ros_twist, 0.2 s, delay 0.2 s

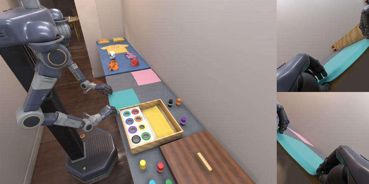R 289 -110 13, 63 32 -70, 62 33 71, 0, tips 13 38 123, 22 49 125, 3 48 126, -13 47 122, -27 49 109. L 303 112 7, 60 -38 -71, -59 38 -71, 15, tips 15 -32 124, 21 -63 125, 4 -62 125, -13 -61 122, -28 -63 109. Base. Camera 224 -819 750, 28 73 -63, 93 -37 -1

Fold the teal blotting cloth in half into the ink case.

right_twist: {linear: {x: 0.000, y: 0.000, z: 0.000}, angular: {x: 0.00, y: 0.00, z: 0.00}}
right_gripper: {position: 0.000}
right_thumb: {thumb_x: 0.000, thumb_y: 0.000, thumb_z: 0.000}
right_index: {index_x: 0.000, index_y: 0.000, index_z: 0.000}
right_middle: {middle_x: 0.000, middle_y: 0.000, middle_z: 0.000}
right_ring: {ring_x: 0.000, ring_y: 0.000, ring_z: 0.000}
right_little: {little_x: 0.000, little_y: 0.000, little_z: 0.000}
left_twist: {linear: {x: -0.008, y: 0.004, z: 0.003}, angular: {x: 0.00, y: 0.00, z: 0.00}}
left_gripper: {position: 0.000}
left_thumb: {thumb_x: 0.005, thumb_y: -0.026, thumb_z: -0.014}
left_index: {index_x: -0.002, index_y: 0.022, index_z: -0.010}
left_middle: {middle_x: 0.002, middle_y: 0.011, middle_z: -0.006}
left_ring: {ring_x: 0.000, ring_y: 0.010, ring_z: 0.000}
left_little: {little_x: 0.000, little_y: 0.006, little_z: 0.000}
cmd_vel: {linear: {x: 0.000, y: 0.000}, angular: {z: 0.00}}
